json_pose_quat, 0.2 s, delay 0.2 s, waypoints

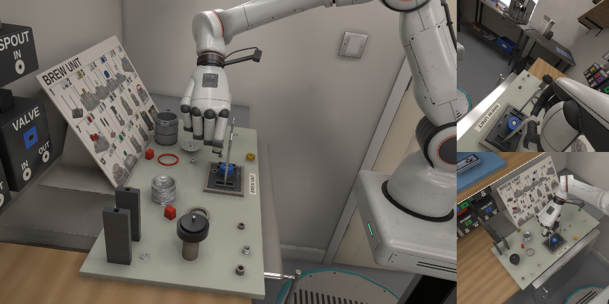R 581 55 953, -10 4 -99, -13 99 5, 1, tips 24 50 154, 26 80 157, 9 64 90, -15 60 80, -31 60 72. Base. Camera 497 716 1342, 7 -86 -51, -98 -15 12
{"arm": {"position": [0.581, 0.055, 0.953], "rotation": [0.046, 0.068, -0.996, -0.021], "gripper": 0.001, "thumb": [0.024, 0.050, 0.154], "index": [0.026, 0.080, 0.157], "middle": [0.009, 0.064, 0.090], "ring": [-0.015, 0.060, 0.080], "little": [-0.031, 0.060, 0.072]}, "base": [0.000, 0.000, 0.000]}

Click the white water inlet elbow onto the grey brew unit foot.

{"arm": {"position": [0.581, 0.054, 0.904], "rotation": [0.042, 0.068, -0.997, -0.017], "gripper": 0.000, "thumb": [0.025, 0.055, 0.151], "index": [0.027, 0.073, 0.153], "middle": [0.009, 0.063, 0.090], "ring": [-0.015, 0.061, 0.080], "little": [-0.031, 0.059, 0.072]}}
